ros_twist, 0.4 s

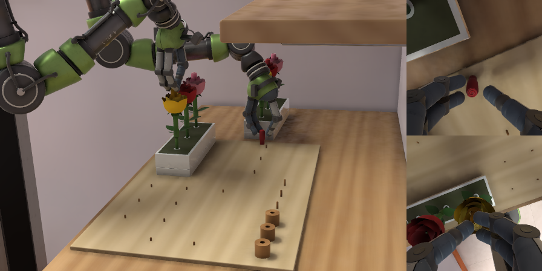R 379 68 225, 0 0 -100, -28 -96 0, 0, tips 0 -9 145, 12 8 146, -12 9 146. L 555 280 52, 0 1 -100, 88 -48 0, 21, tips 0 20 145, 12 -19 147, -12 -19 147. Base. Camera 797 -1203 546, -25 91 -32, 97 25 -4

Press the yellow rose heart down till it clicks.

right_twist: {linear: {x: -0.001, y: 0.005, z: -0.007}, angular: {x: 0.00, y: 0.00, z: 0.00}}
right_gripper: {position: 0.000}
right_thumb: {thumb_x: 0.000, thumb_y: 0.000, thumb_z: 0.000}
right_index: {index_x: 0.000, index_y: 0.000, index_z: 0.000}
right_middle: {middle_x: 0.000, middle_y: 0.000, middle_z: 0.000}
left_twist: {linear: {x: 0.000, y: 0.000, z: 0.000}, angular: {x: 0.00, y: 0.00, z: 0.00}}
left_gripper: {position: 0.021}
left_thumb: {thumb_x: 0.000, thumb_y: 0.000, thumb_z: 0.000}
left_index: {index_x: 0.000, index_y: 0.000, index_z: 0.000}
left_middle: {middle_x: 0.000, middle_y: 0.000, middle_z: 0.000}
cmd_vel: {linear: {x: 0.000, y: 0.000}, angular: {z: 0.000}}
